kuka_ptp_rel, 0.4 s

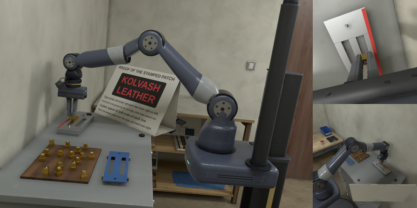R joints 10 59 44 1 76 -95, 681 -110 1017, 0 1 -100, 100 -9 0, 11. Torso joints 587. Base. Camera 377 1059 1379, -5 -97 -23, -99 2 11

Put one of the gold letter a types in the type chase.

PTP_REL {A1 0.03, A2 0.62, A3 1.33, A4 0.03, A5 -2.37, A6 -0.08}
GRIP(7.7)
